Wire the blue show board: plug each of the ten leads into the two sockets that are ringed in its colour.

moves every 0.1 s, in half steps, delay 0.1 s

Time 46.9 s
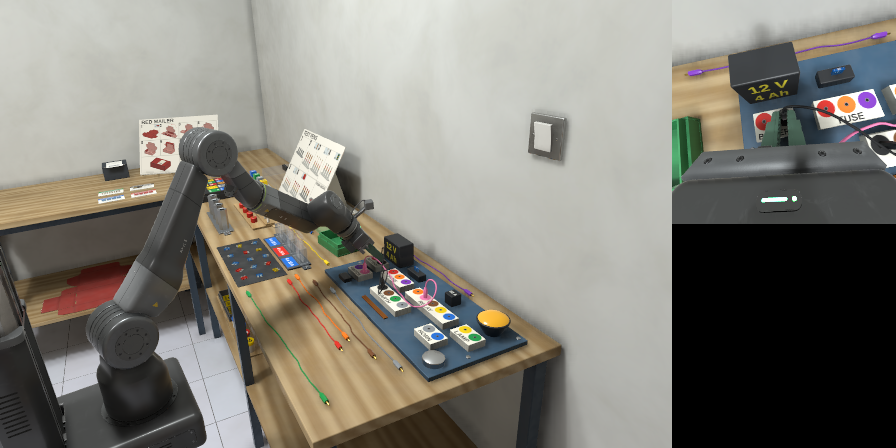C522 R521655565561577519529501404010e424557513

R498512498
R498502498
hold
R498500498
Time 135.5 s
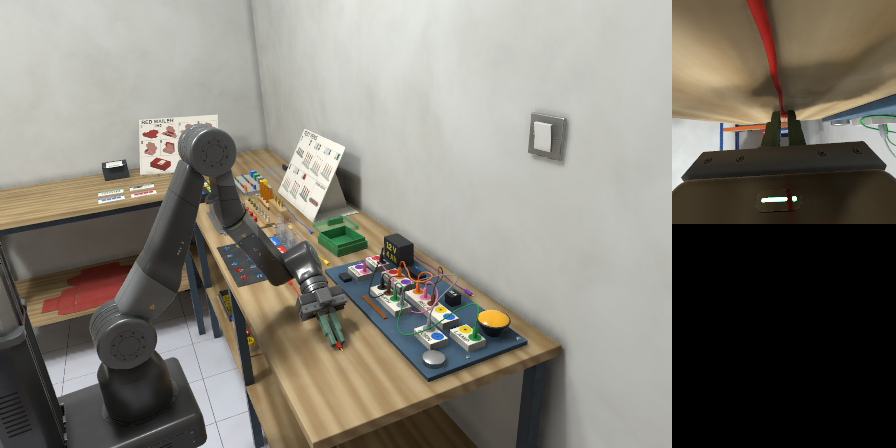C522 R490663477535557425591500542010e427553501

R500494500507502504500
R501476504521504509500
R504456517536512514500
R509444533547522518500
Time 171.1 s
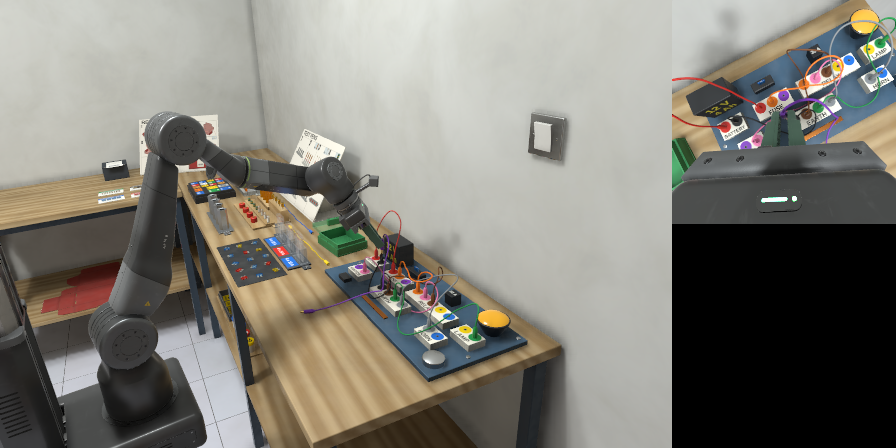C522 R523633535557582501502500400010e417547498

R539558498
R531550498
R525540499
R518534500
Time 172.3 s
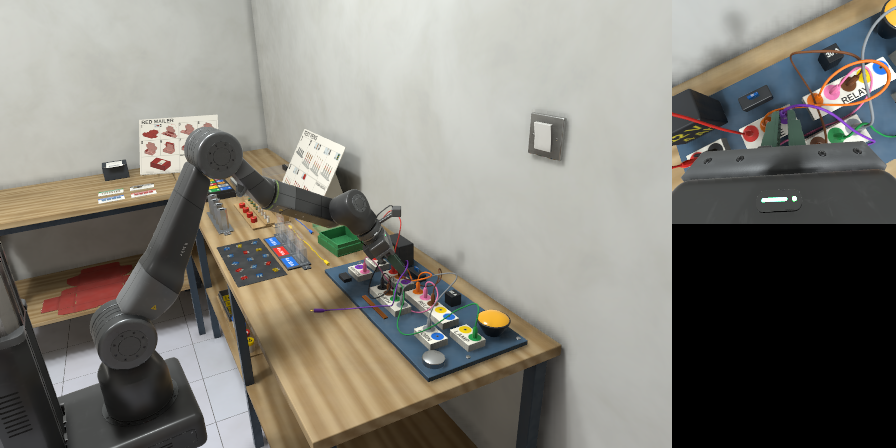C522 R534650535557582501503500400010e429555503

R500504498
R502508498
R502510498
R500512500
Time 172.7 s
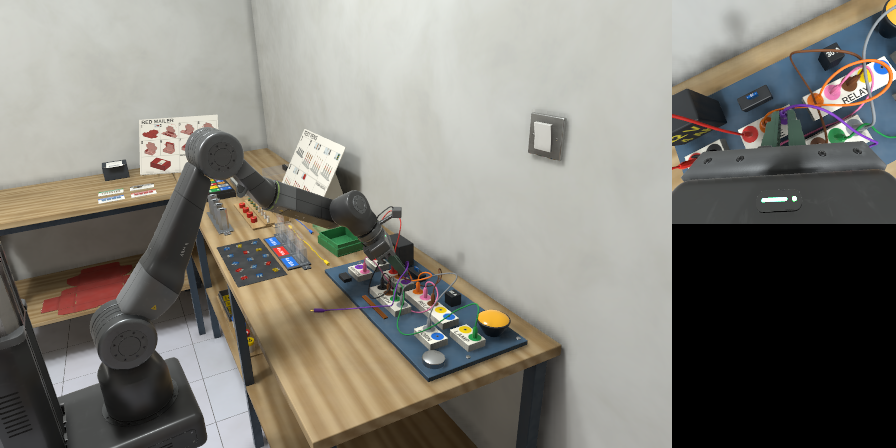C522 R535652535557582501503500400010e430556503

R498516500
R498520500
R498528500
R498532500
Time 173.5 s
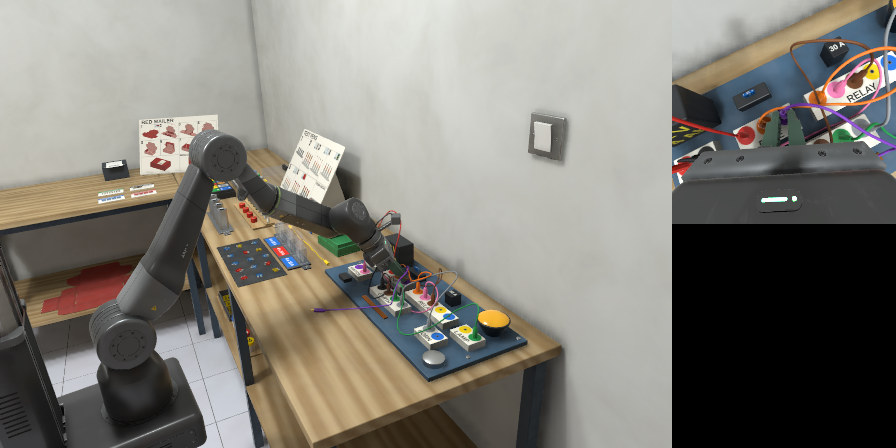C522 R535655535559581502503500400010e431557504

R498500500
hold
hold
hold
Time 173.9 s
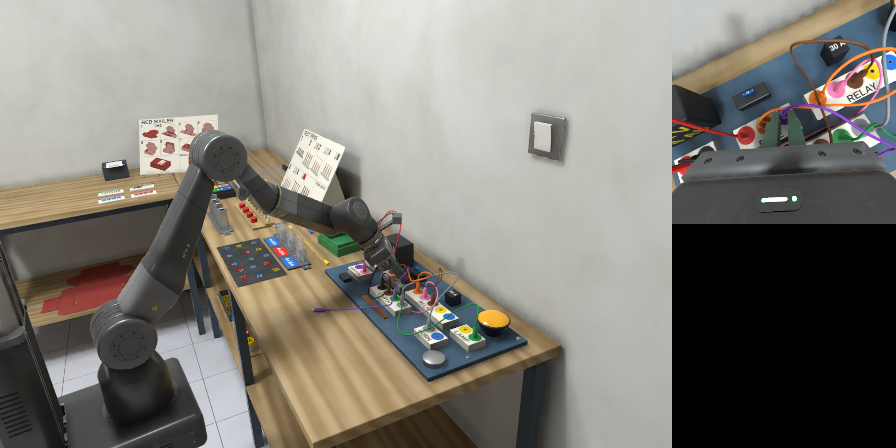C522 R535655535558582501503500400010e431557504

hold
R498500500500498500510
hold
hold
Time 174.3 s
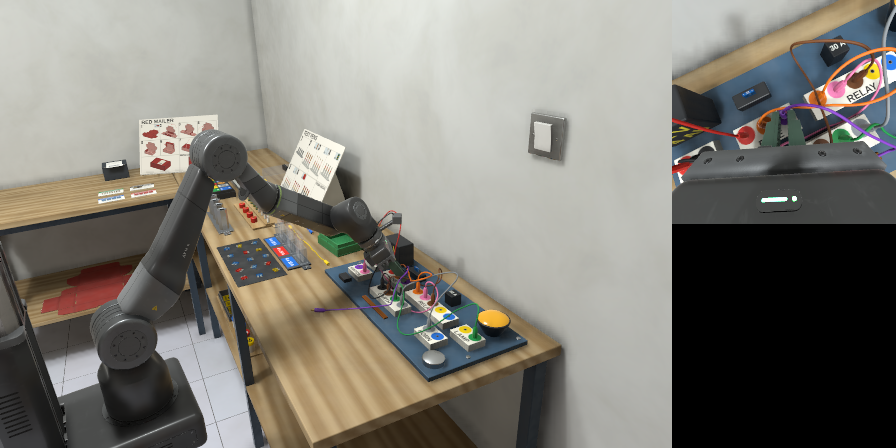C522 R535655535558582502503500400010e431557504

hold
R496494499
R484476501
R467454501502500502500
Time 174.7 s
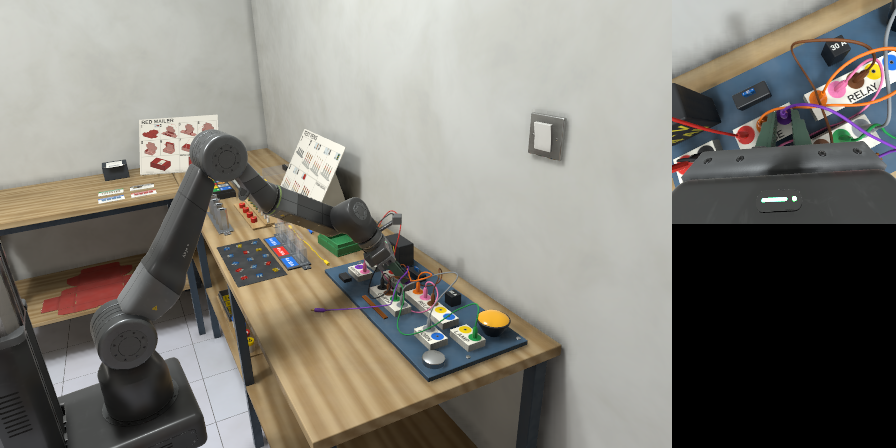C522 R534655535557582502504500400020e430556503

R445426498500500508500
R429406495499500514500
R413400496499498524500
R402412498498494538500
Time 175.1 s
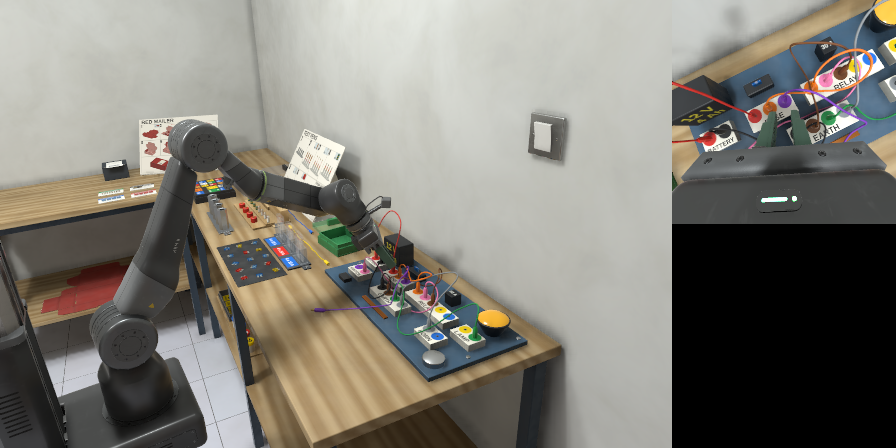C522 R522639535551586502504500400020e416546497

R396442500497488554500
R393474502494482566500
R396496500491478570500
R398510501489478571500
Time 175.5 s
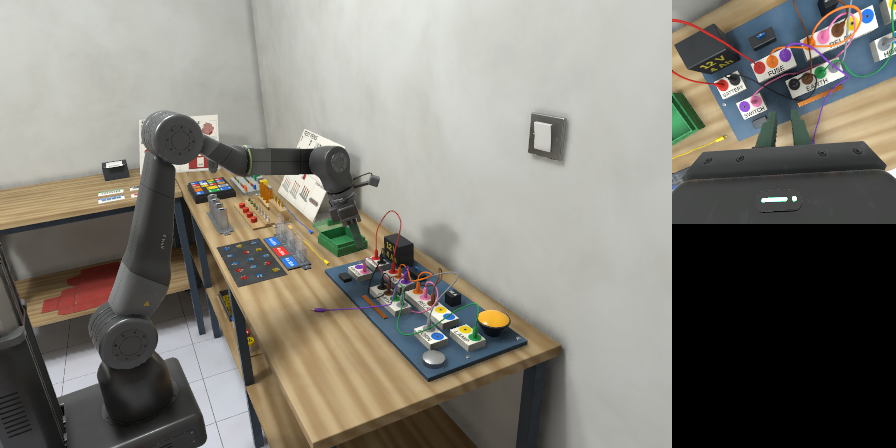C522 R501629535514599502513500401020e413545495

R408526501485480568500
R420540499484484564500
R437552499486490556500
R453556498488494548500
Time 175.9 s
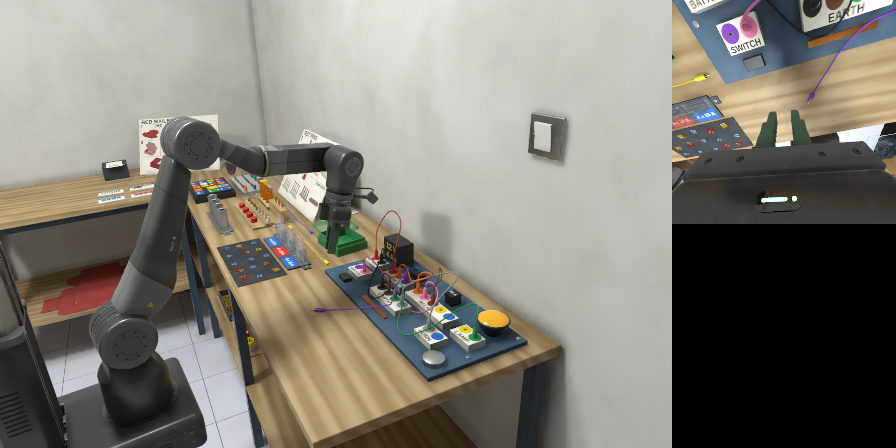C522 R482635535468594491526500404020e423551502

R470552498490498537500
R480540498492498527500
R488522497
R494508499499500504500
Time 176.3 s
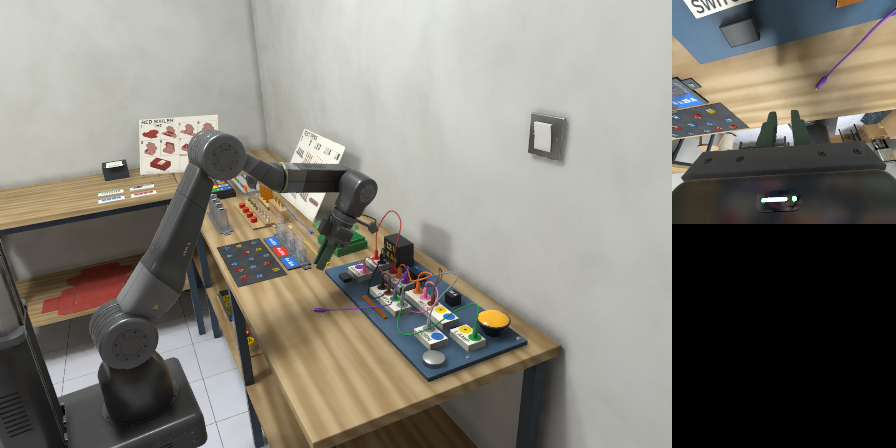C522 R477645535447583484529500404020e431558508

hold
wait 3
R500498498
hold
R500500498
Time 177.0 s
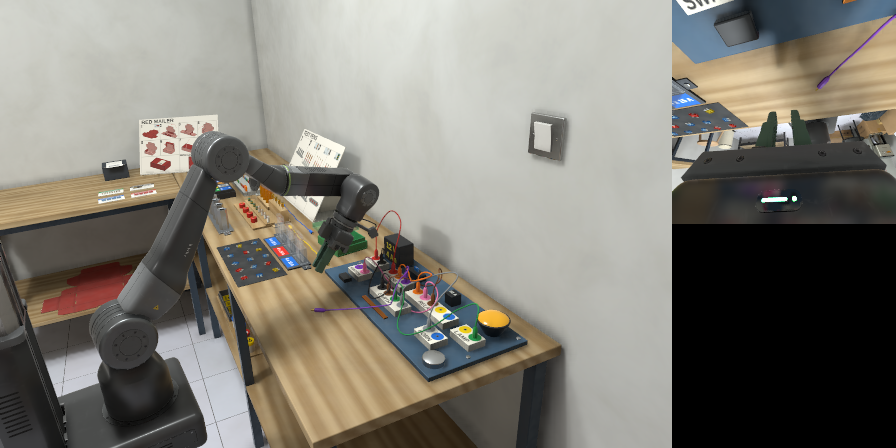C522 R477645535446583484528500404020e431559508

hold
hold
hold
R507510477499512506500
R514520454498526510500
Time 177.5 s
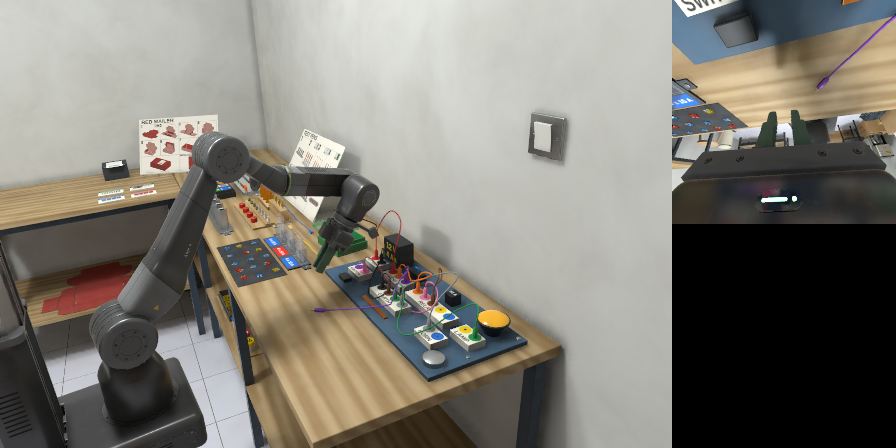C522 R477645535446583485528500404020e432559507

R519530441497534514500
R514532442497534516500
R511536447499532516500
R504536454501528516500
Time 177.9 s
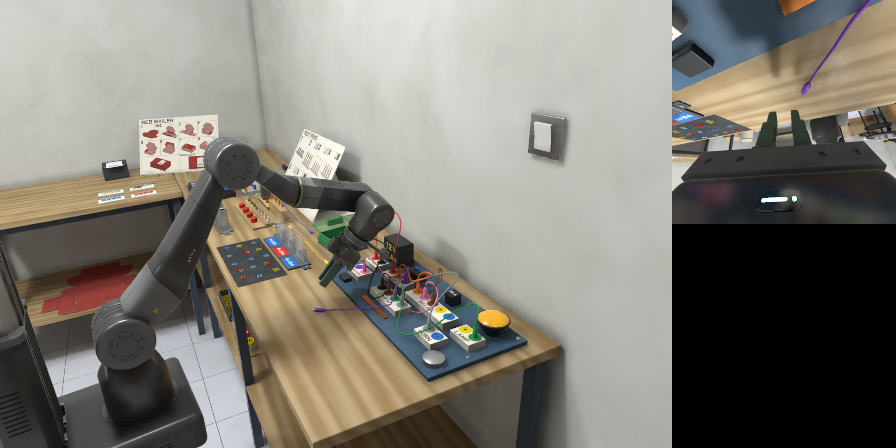C522 R481652523435576497504500400020e441563500

R495536466501520516500
R489536477501514515500
R484532486501510513500
R486526491500506510500
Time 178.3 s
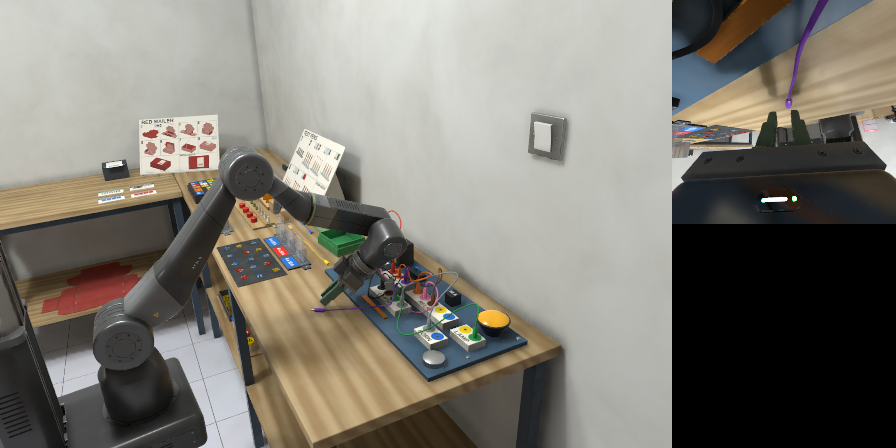C522 R480660516427568508490500401020e447567497

R487518495500504508500
R491514496
R495506497
R496502499500500500500
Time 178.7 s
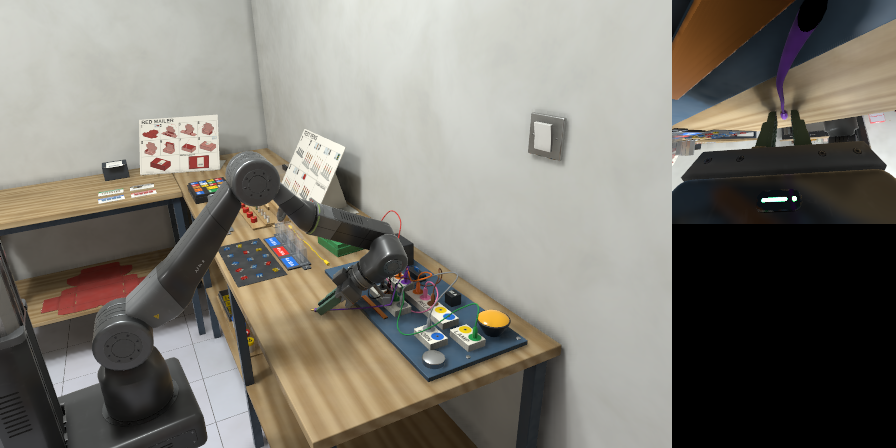C522 R478664515424564510487500401020e449569496

hold
hold
R496502499500500500480
hold
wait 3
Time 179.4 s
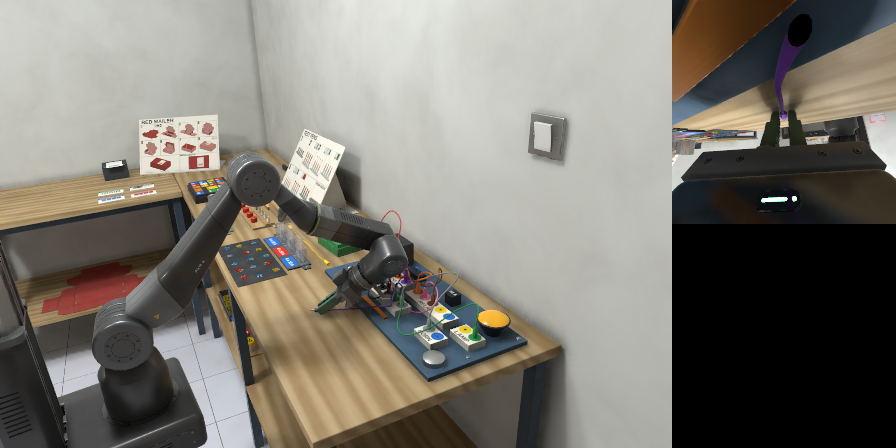C522 R478664515424564510487500401010e449569496

hold
R498492502500500492500
R499474506497498477500
R501450516494496460500
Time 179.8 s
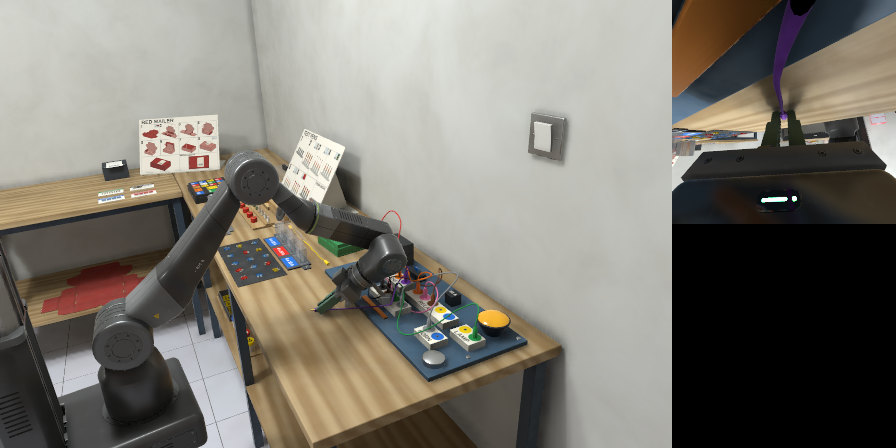C522 R478662515428569509487500401010e446565496

R502434529494494443500
R504430546494492433500
R507432561495488429500
R510436570497486430500
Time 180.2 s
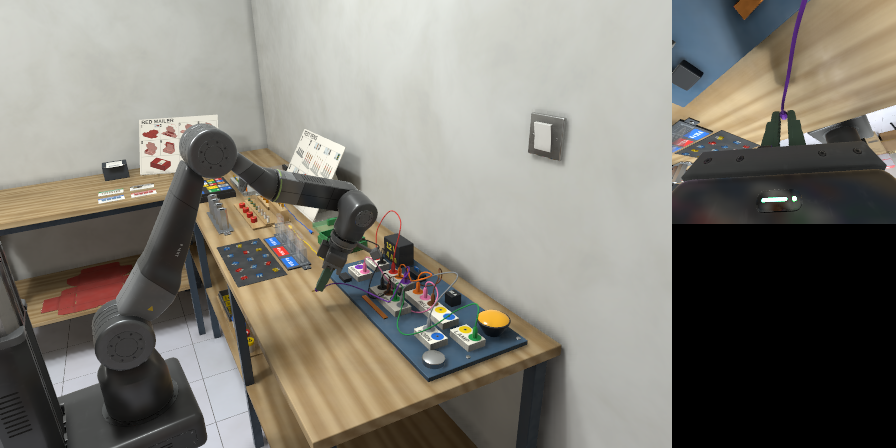C522 R479648525466594502493500400010e422548495

R511438574499484430500
R512438576501484431500
R512440576502486431500
R514444577504486431500
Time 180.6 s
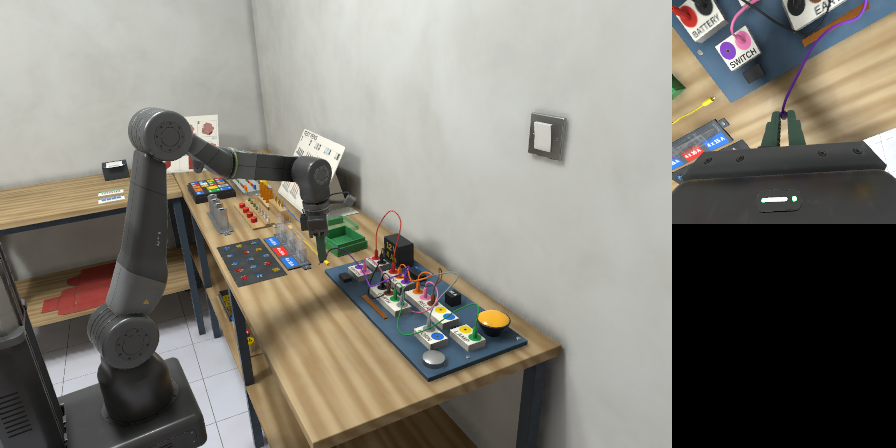C522 R482635541516599500505500400010e402540493

R519450576506484432500
R532474570507486440500
R551512556508490455500
R563546540504494472500
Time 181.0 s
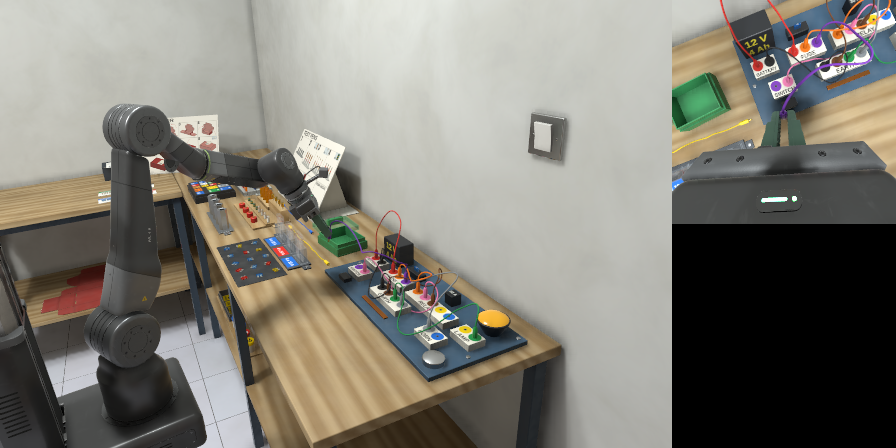C522 R488629556555583508514500401010e397540495

R563562522503496486500
R553562509
R545558501
R535550501
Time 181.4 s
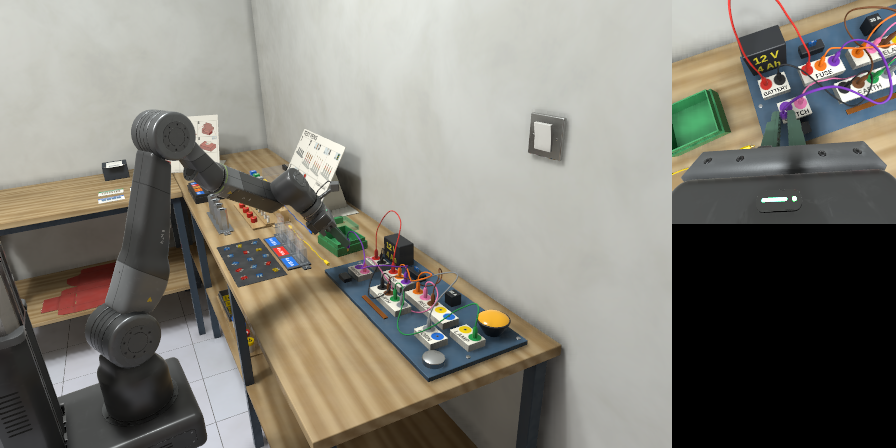C522 R500642560560580510516500401010e407545504

R527542500
R518532500
R513524499
R509514498
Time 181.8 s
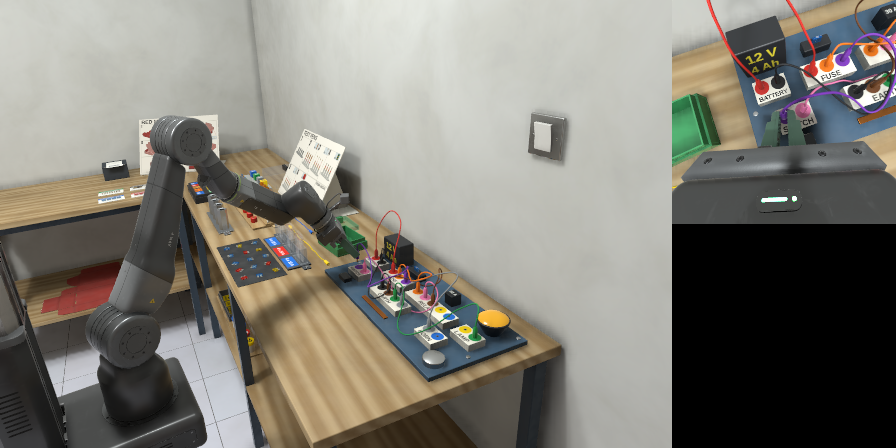C522 R504649560560580510516500401010e412549508

hold
hold
hold
hold
R498504498
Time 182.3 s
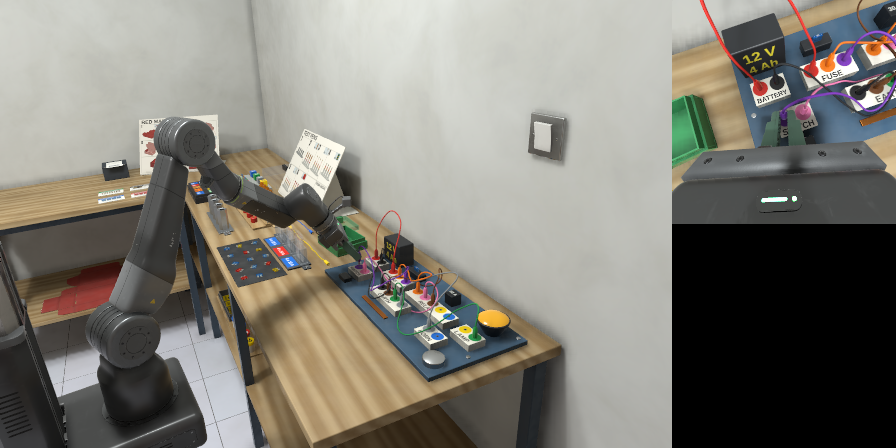C522 R505650560560580510516500401010e413549508

R498508498
R498510498
R498512498
R498516498
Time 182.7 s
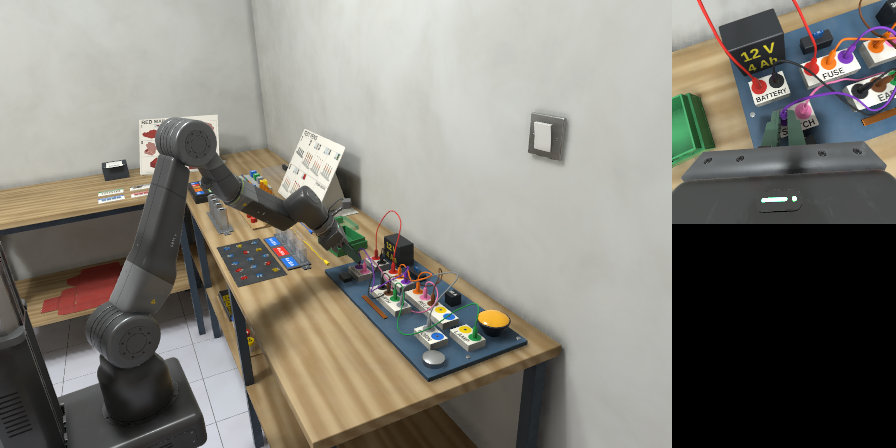C522 R505653560560580510516500401010e414550509

R500520500
R500528500
R498532498
R498532498
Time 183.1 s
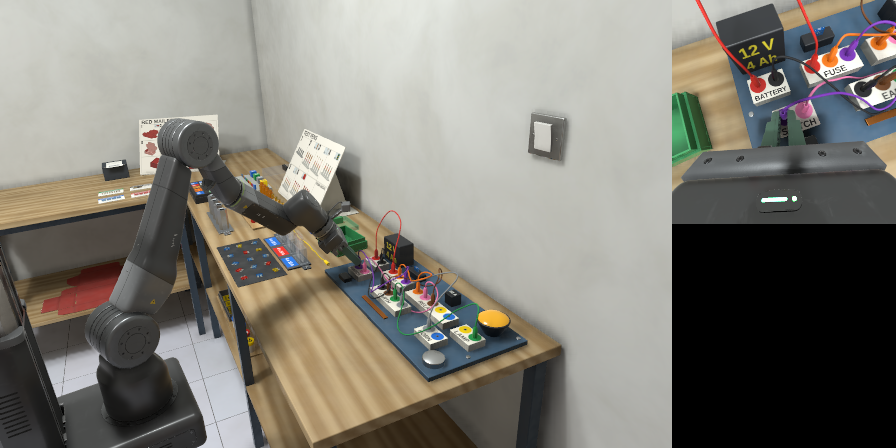C522 R505655560561579510516500401010e415551510

R498520498
R498512498
R498502498
R498500498
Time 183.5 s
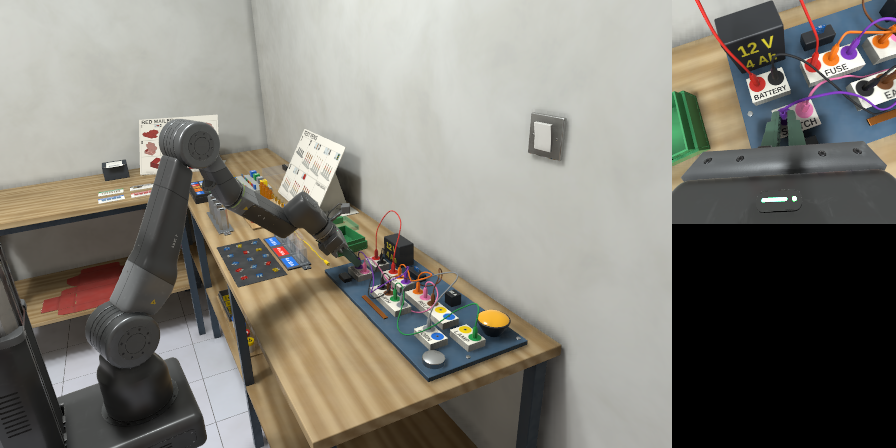C522 R505655560561579510516500401010e415551510

hold
hold
R498500498500500500510
hold
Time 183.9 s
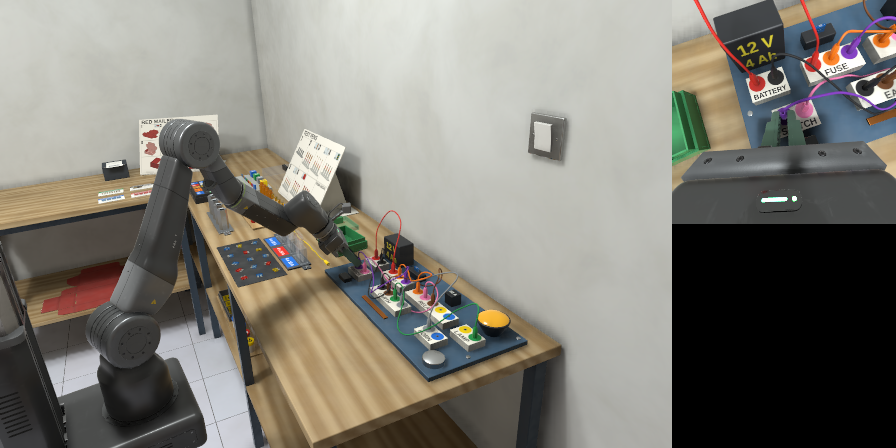C522 R505655560560579510516500401010e415551510

hold
hold
hold
hold
R490486498
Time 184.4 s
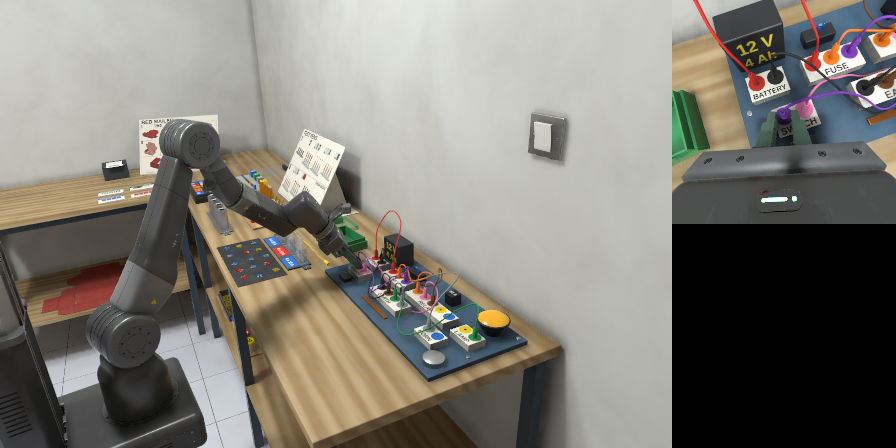C522 R505655560560579510516500401020e415551510

R477466495500500502500
R455438492499500506500
R432412492498502510500
R422404502496506518500
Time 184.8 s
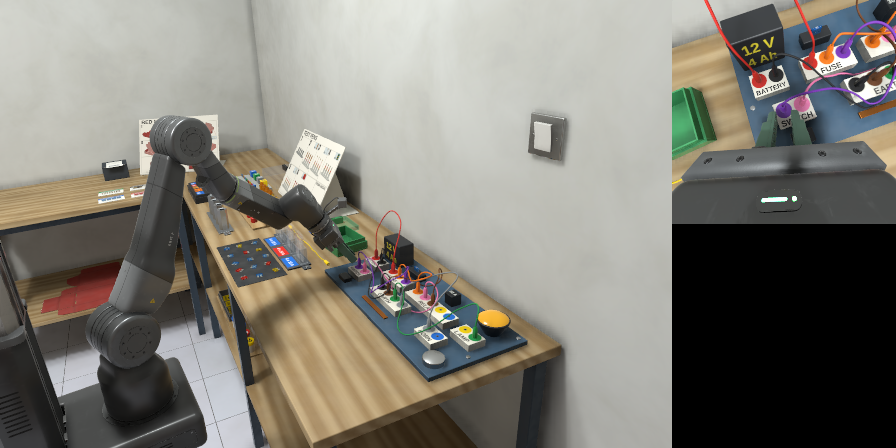C522 R498646559558581509516500401020e405545504

R415412523496512530500
R420438559498522540500
R430470596498534547500
R444498619500540547500
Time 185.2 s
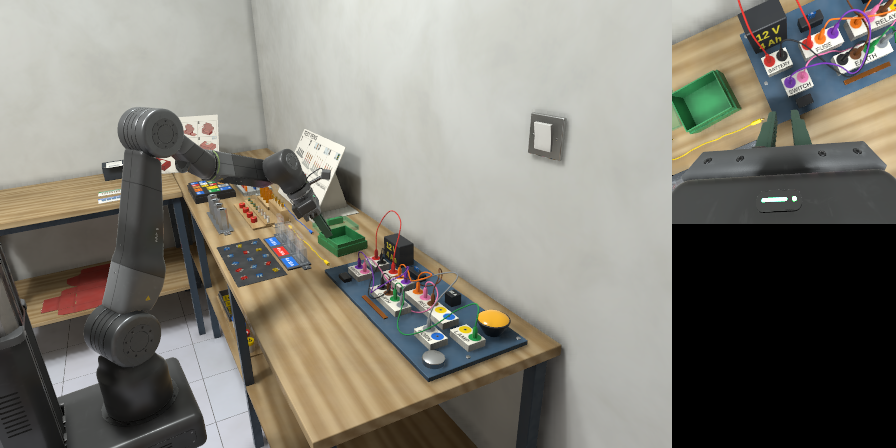C522 R481630567539592502504501400020e400544506

R452514627502542547500
R454518627508544547500
R456520630512544548500
R456518632515544546500
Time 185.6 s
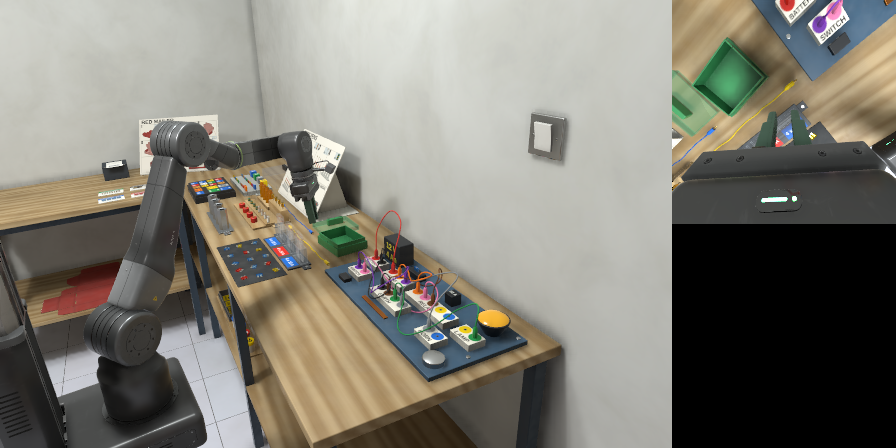C522 R471633594506600499473500404020e410559528

R456520632519546545500
R455522634525546544500
R455524634530544543500
R457536626534538544500
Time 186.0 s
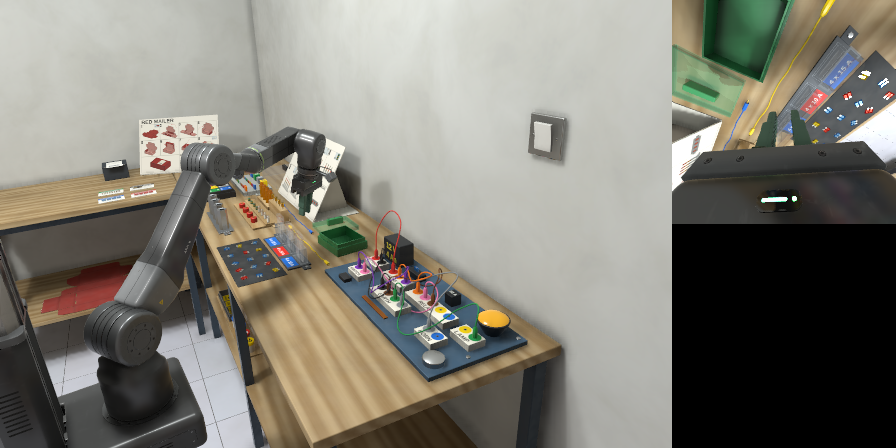C522 R462637622476596516444500417020e417576541

R462548611539530547500
R473556588539520545500
R482556566537512539500
R486548546531508529500
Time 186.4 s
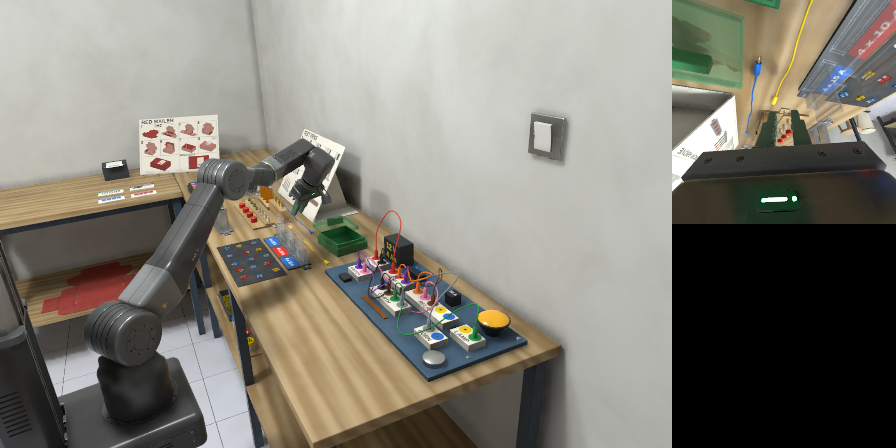C522 R454647644453576545430499429020e424586546

R491536531524504521500
R496524518516502514500
hold
hold
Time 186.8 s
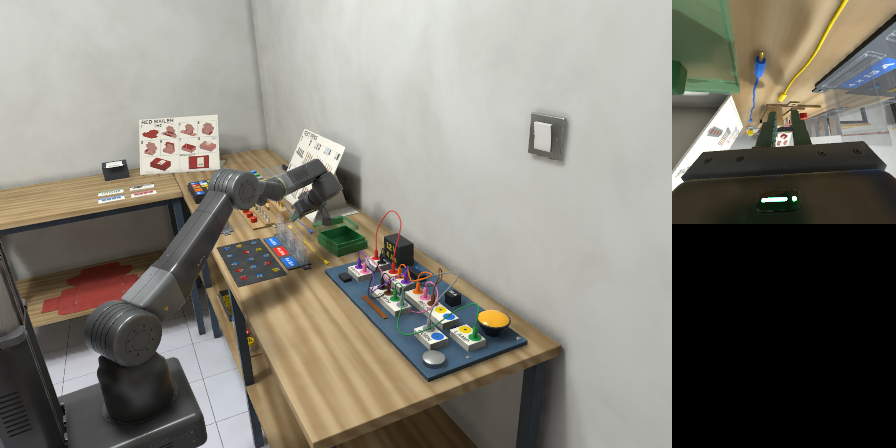C522 R452654650445562556429500430020e427591547

R498498498
hold
R493508503502500502509
R485522511505498505500
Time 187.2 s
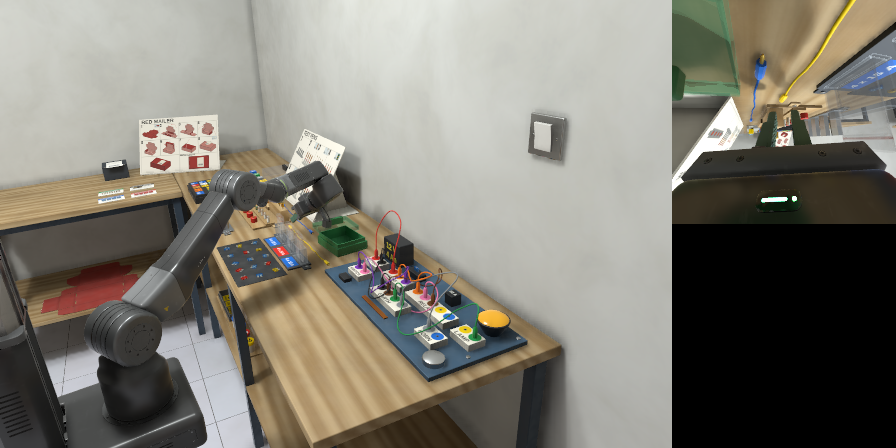C522 R452654651445561557428500430020e427591547

R480532518505496505500
R480532518503496505500
R483524515503498503500
R485520511
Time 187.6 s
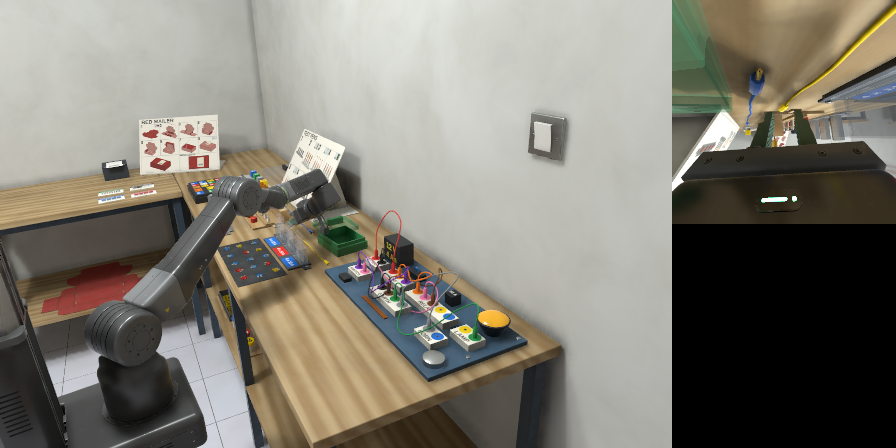C522 R448661655441558557430499429029e427597551

R486514509502500500500
R491510506
R495506503
hold
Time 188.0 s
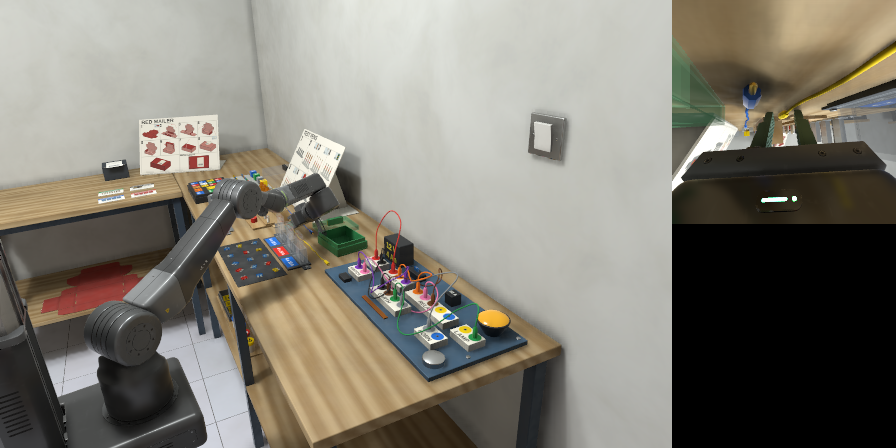C522 R446663656441557557430500429029e427598552

hold
R496504499500500500471
hold
hold
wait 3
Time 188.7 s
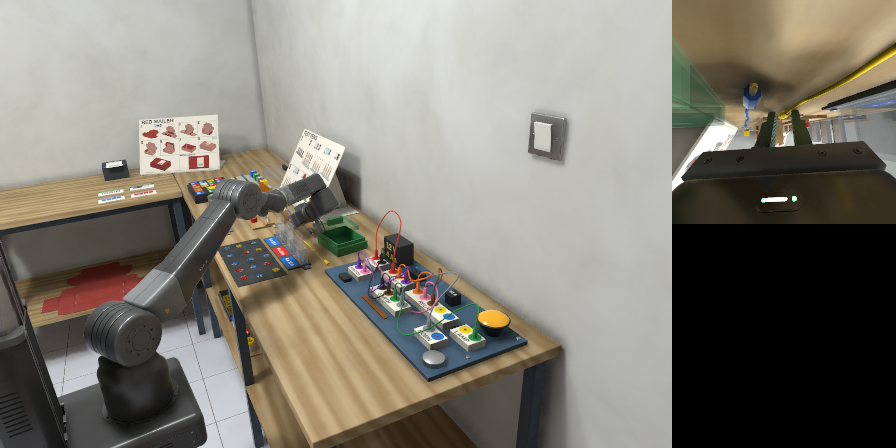C522 R446663656441557557430500428010e427598552

hold
hold
R499490496497500497500
R504464493492500490500
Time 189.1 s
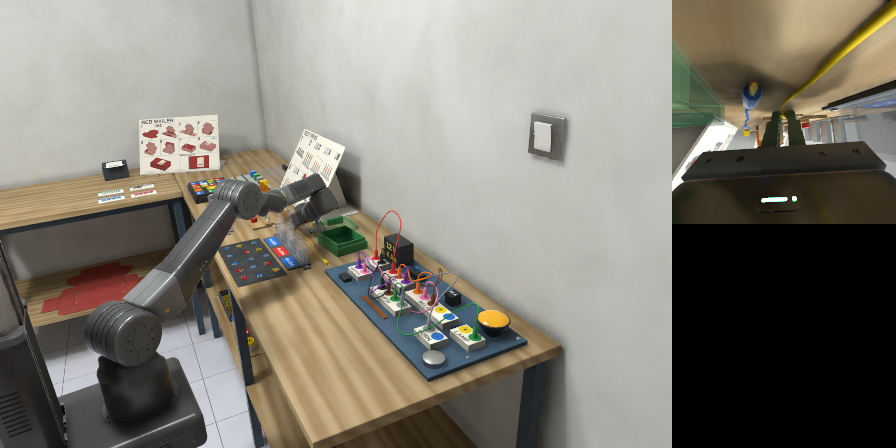C522 R446663656441557557430500428010e426598552

R507426485487498477500
R509394477484498462500
R510380473483496447500
R510376473485494435500
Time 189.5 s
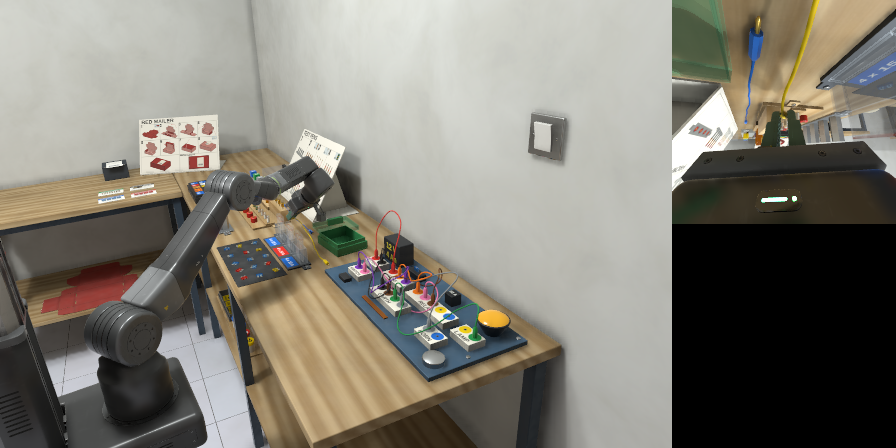C522 R448647653454573550432507427010e418585549

R512378472484492429500
R513380470485488427500
R513382470483486425500
R513382468481486424500
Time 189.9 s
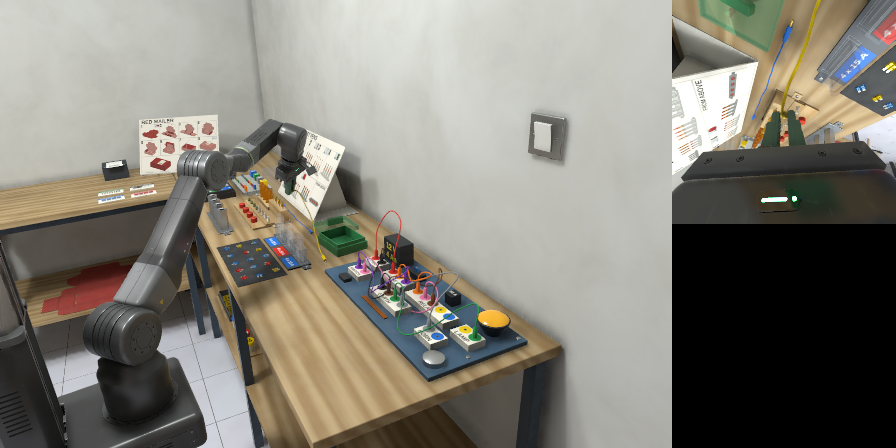C522 R450622648493592539447530421010e404573545

R511382470479488426500
R513384470477488428500
R513384470472488429500
R513382468470488430500
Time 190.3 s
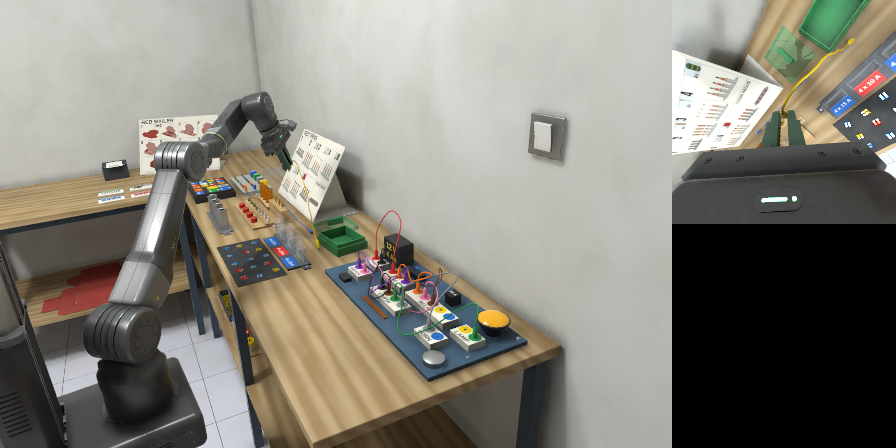C522 R453598642539588526474538411010e393569545

R513384468468490430500
R513384468466492429500
R514384462462494430500
R517382450461496434500
